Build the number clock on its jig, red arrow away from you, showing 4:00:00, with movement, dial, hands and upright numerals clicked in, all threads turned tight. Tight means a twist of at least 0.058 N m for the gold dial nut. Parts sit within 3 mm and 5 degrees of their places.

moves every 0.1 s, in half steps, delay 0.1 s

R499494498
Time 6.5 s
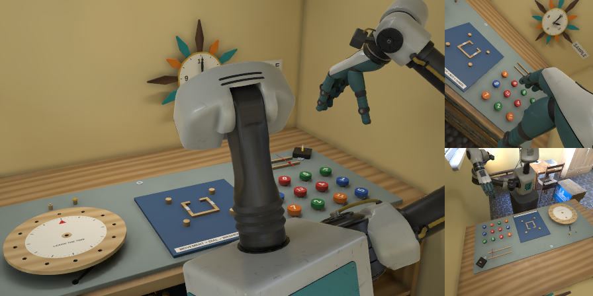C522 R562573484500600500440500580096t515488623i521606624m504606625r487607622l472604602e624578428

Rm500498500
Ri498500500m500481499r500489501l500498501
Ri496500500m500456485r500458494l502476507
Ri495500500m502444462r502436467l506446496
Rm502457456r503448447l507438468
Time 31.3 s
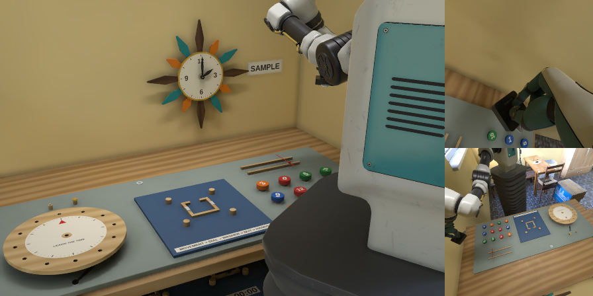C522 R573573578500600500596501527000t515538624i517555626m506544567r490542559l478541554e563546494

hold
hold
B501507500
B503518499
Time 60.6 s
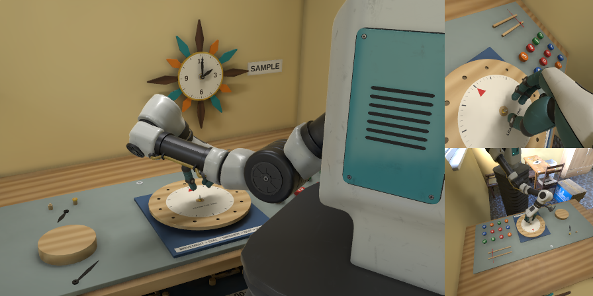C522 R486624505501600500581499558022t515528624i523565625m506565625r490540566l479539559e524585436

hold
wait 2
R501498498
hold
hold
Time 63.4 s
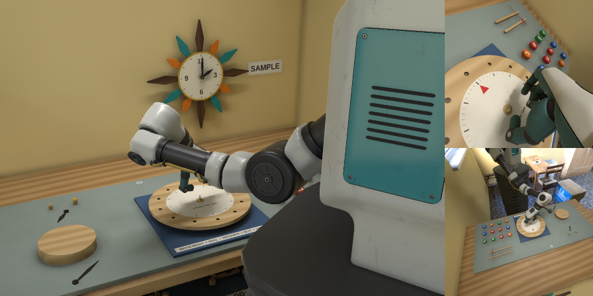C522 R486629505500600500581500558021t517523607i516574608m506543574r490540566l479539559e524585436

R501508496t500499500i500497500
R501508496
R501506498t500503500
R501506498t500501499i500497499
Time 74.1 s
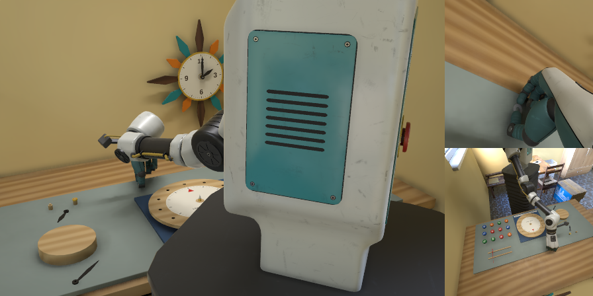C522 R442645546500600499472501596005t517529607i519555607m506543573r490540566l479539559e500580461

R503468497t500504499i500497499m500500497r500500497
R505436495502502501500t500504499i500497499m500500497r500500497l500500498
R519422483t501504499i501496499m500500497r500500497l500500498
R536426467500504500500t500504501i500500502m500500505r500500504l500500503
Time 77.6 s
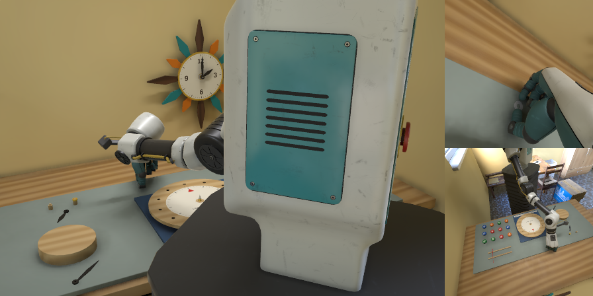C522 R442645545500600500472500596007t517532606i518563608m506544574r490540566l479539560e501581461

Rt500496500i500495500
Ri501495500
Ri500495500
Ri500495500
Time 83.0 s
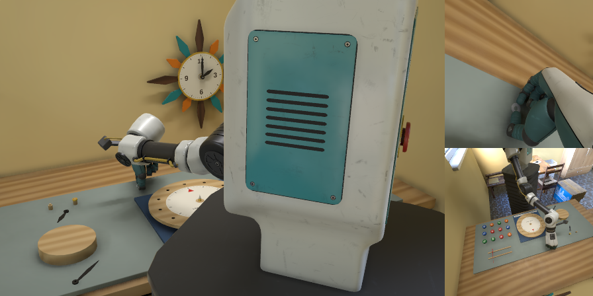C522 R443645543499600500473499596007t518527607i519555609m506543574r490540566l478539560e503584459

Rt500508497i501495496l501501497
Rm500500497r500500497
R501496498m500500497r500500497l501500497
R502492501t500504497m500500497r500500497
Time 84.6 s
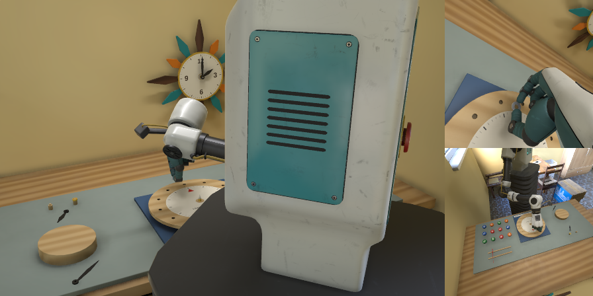C522 R472628518499600501473499596005t518531608i519558609m507544563r490542556l478541551e548593457

R572506435
R553518453
R531522471
R512514487
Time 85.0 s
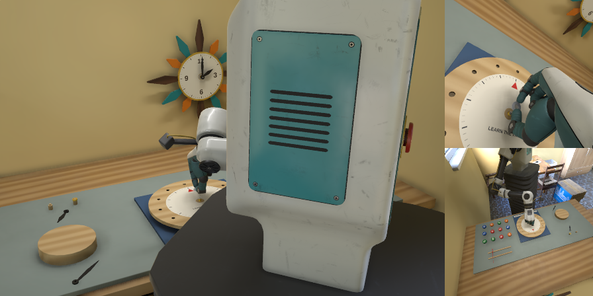C522 R486631507499600500473499596005t518531608i519558609m507545563r490543556l478542551e568586457

hold
hold
hold
hold
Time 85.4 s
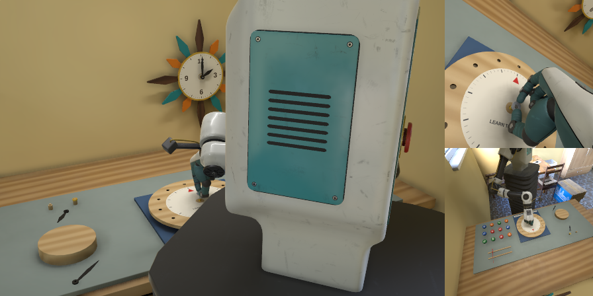C522 R486632506499600500473500596005t518531608i519558609m507545563r490543556l478542551e570586456

hold
R496500499
R494500500
hold
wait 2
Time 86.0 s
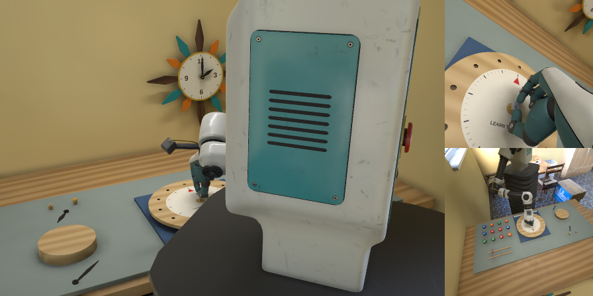C522 R486632506499600500473500596005t518531607i519558609m507545563r490543556l478542551e570587455

R500500500
R502504501
R500508500
R498512499
R498514499
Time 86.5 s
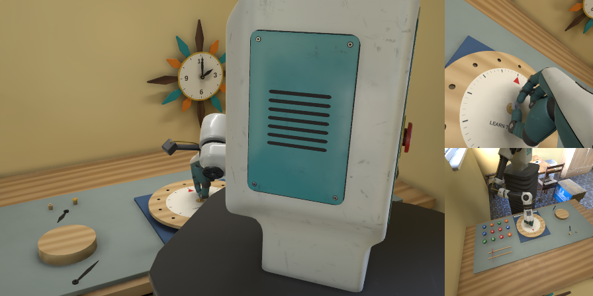C522 R486633506499600500473500596005t518531607i519558609m507545563r490543556l478542551e570587455

R498514499
R499510498
R499508498
hold
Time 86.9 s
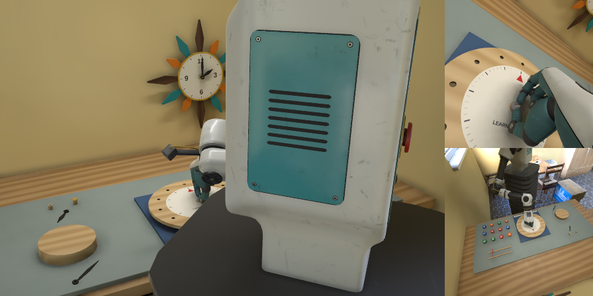C522 R486636506499600500473500596005t518531607i519558609m507545563r490543556l478542551e569589453

R498500499
hold
hold
Rt500502498i500496498
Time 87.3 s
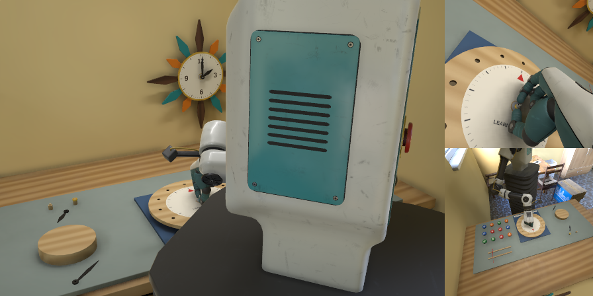C522 R486637506499600500473500596005t518531608i519558609m507545563r490543556l478542551e569589452

R498492499t500501500i500499500
R496466499t500498500i500502500
R490440499500498500500t500495500i500505500
R453448503501488498500t500496500i500507500m500500501r500499501l500500501
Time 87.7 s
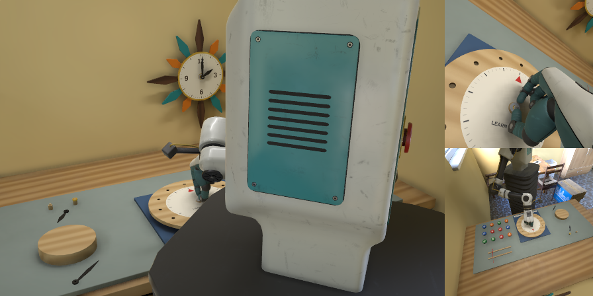C522 R486633506499600500473500596006t518531608i519558609m507545563r490543556l478542551e569588454

R412474508501478498500t500500499i499505499m500499505r500498504l501498503
R383494510500472500500m500498507r500499503l501497504
R376498511500470500500t500503499m500498507r500498506l501499503
R378498511500470500500m500500506r500500504l500500502
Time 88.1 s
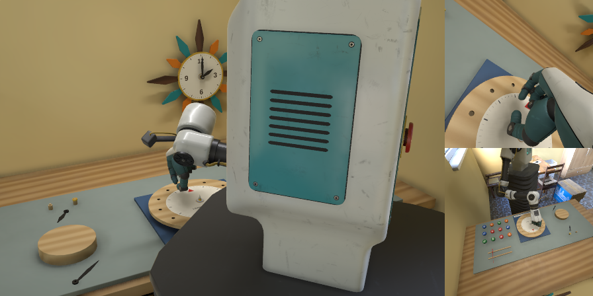C522 R469629508500600500459500591010t518529607i518564608m507543568r490541559l478540554e555594453

R384498513500472500500i500499500m500501504r500500503l500500502
R384496513502472501500m500501503r500500502
R384498513502470501500r500500502l500500502
R383496510501470502500r500500502
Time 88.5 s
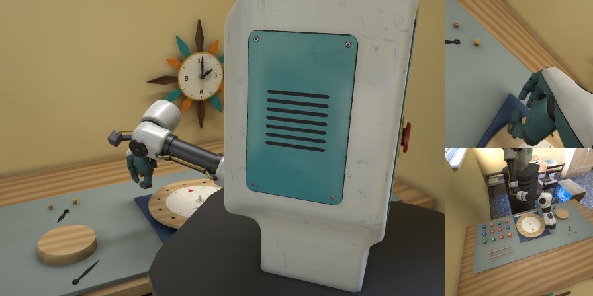C522 R446629511500600500442500582008t518530606i518564608m507543573r490541563l478540556e530598449

R385496511499470502500r500500502l501500502
R385496511500472500500
R387498512502472501500
R395504510501474502500r500499501l500499501
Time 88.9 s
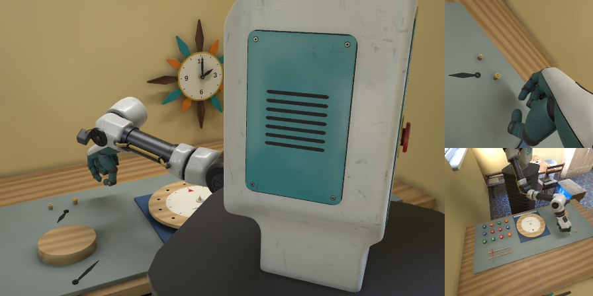C522 R423629514501600499427501568008t518531606i518564608m507543574r490541565l479540558e506592449

R410512510501476502500
R436530507501484502500
R465548505502490501500
R490546499
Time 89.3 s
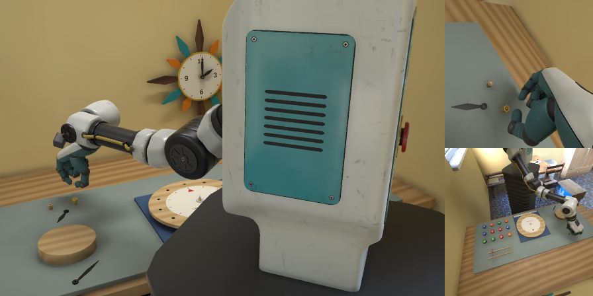C522 R406633516500600500418500557008t518531606i518564608m507543574r490540566l478539559e488579451

hold
hold
hold
hold
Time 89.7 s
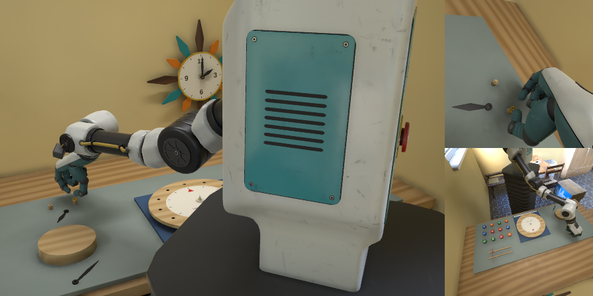C522 R405638516500600500417500556008t518531606i518564608m507543574r490540566l478539559e485577451

hold
hold
R504496499
R505496497
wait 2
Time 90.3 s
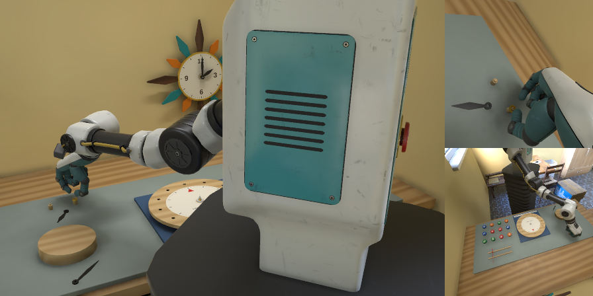C522 R405638516500600500417500556008t518531606i518564608m507543574r490540566l478539559e486577451

hold
R503504497
R503512497498502499500
R503516497
R501512496
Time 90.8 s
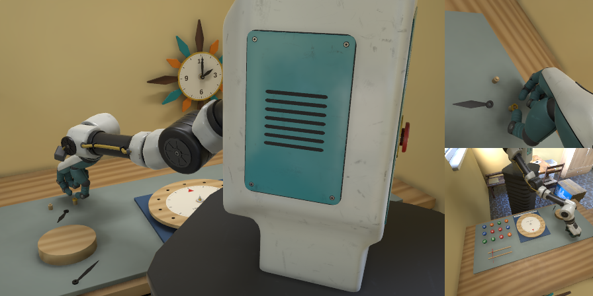C522 R406640516500600500418500557008t518531606i518564608m507543574r490540566l478539559e485577451

R501506496
hold
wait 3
Rt500505500i501494500
hold
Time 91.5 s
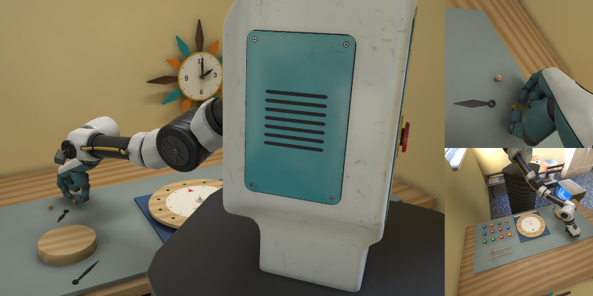C522 R406642516500600499418500557008t518531606i518564608m507543574r490540566l478539559e484576451

Ri501494500
Ri501494500
Rt500497500i500499500
Rt500499499i500497498r500500499
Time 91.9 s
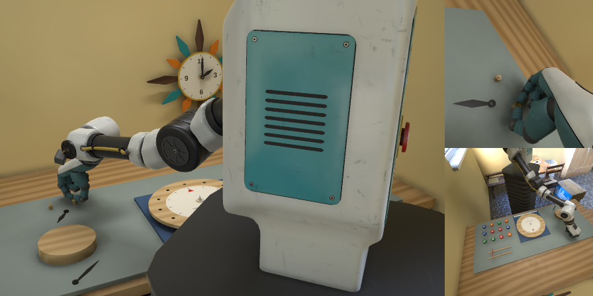C522 R406642516500600499418500557001t518535607i519558609m507543574r490540566l478539559e484576451

Rt500503497i500496496m500500497r500500497l501501498
Ri501495497
Rm500500497r500500497l501501497
R501490498t500504498i501494497m500500497r500500497
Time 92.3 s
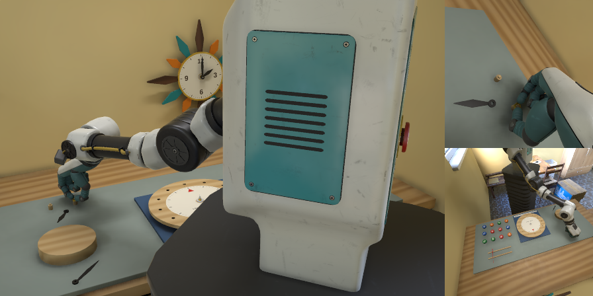C522 R406642516500600499418500557001t518534606i519557608m507543572r490540564l479540558e484576451

R501482498t500505498m500500497l500500498
R502456499m500500497r500500497l500500498
R503434497
R503420497m500500497r500501497l501501498
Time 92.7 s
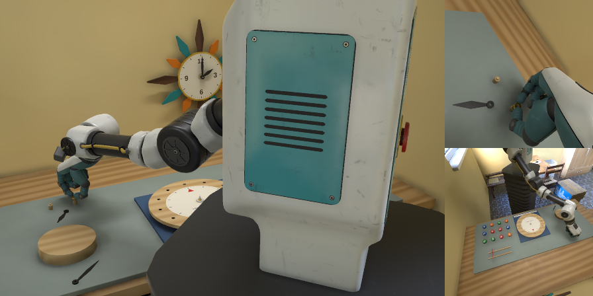C522 R406639516500600499418501557001t517534607i518556608m507544568r490540561l479540555e485577451

R503428497
R501452498m500500497r500501497l500501498
hold
Rm500501498r500501498l500501498
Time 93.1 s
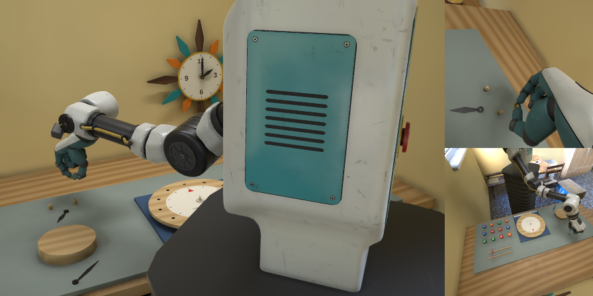C522 R406626516500600500418500557001t517534607i519556608m507544565r490541558l479541553e488578452

hold
hold
Rm500501499r499502499
B499500500
B491503500
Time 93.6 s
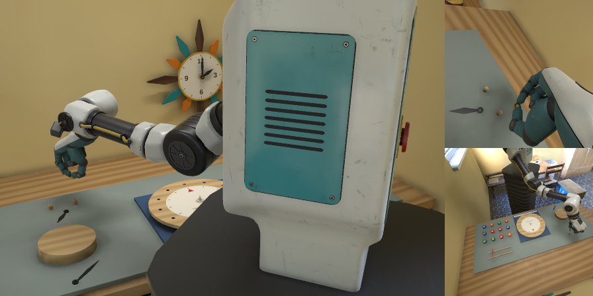C522 R406626516500600499418500557002t517534607i519556608m507545563r490542556l478542551e487578452

B476507500
B462512500
B455514500
B458513500
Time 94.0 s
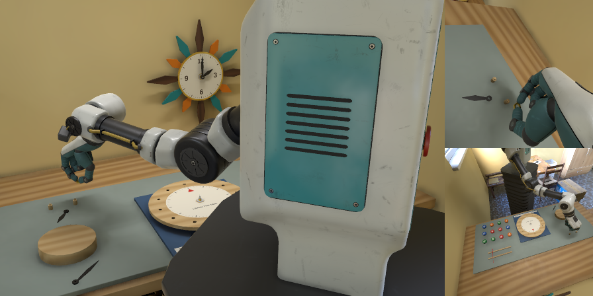C522 R414626509500600499418501557002t517534607i519556608m507545563r490543556l478542551e495579446

B469509500
R490504506 B486504500
hold
hold
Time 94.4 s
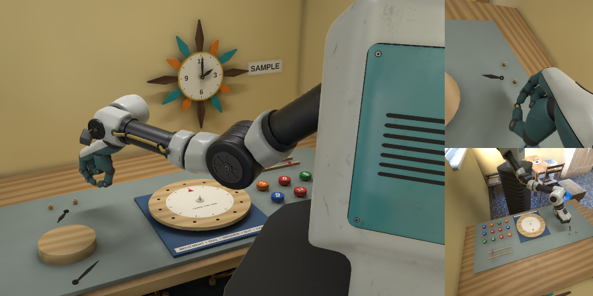C522 R425624500499600500418500557002t517534607i519556608m507545563r490543556l478542551e505578437

hold
hold
hold
hold
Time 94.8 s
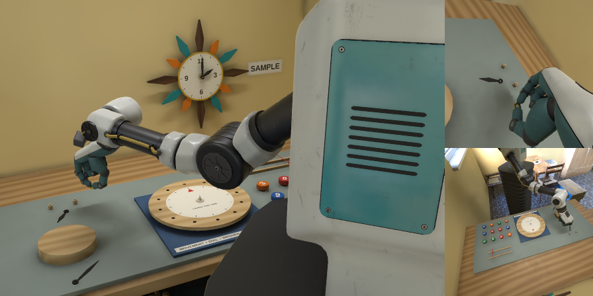C522 R422626503500600499418501557002t517534607i519556608m507545563r490543556l478542551e504578438

hold
hold
hold
hold
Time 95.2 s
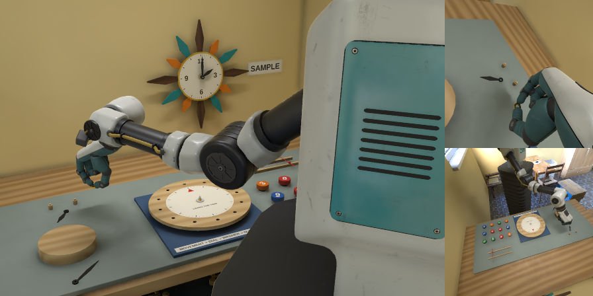C522 R423626502500600499418500557002t517534607i519556608m507545563r490543556l478542551e505578438

R535496500500480500500
R570498501500456500500
R603500504500438500500
R613500505499428502500
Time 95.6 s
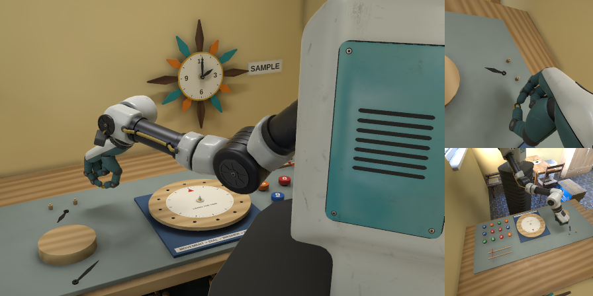C522 R431626502501600500409501541002t517534607i519556608m507545563r490543556l478542551e511582440

R619502505500422500500
R618500502500420500500
R618500502500420500500
R618498502498422501500
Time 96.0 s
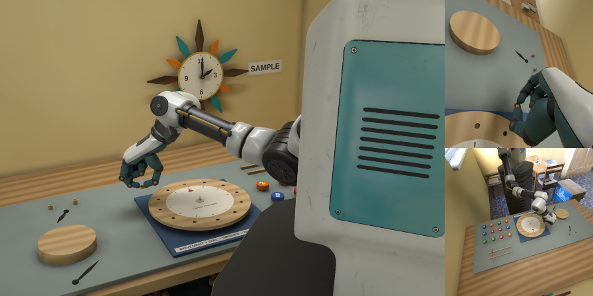C522 R453627504501600501400501491002t517534607i519556608m507545563r490543556l478542551e533584452

R619500505498422501500
R617500504498424499500
R605500503498432499500
R583498501498446499500
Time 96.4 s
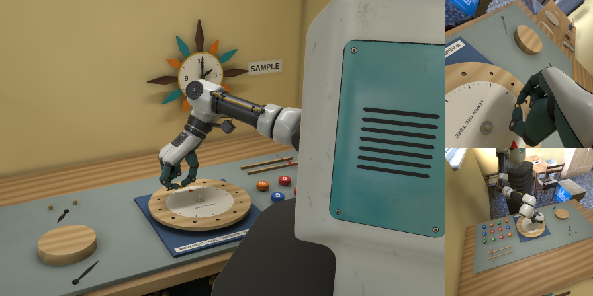C522 R476628505500600501418500443002t517534607i519556608m507545563r490543556l478542551e547577462

R550496500498468499500
R523496500498486499500
hold
hold
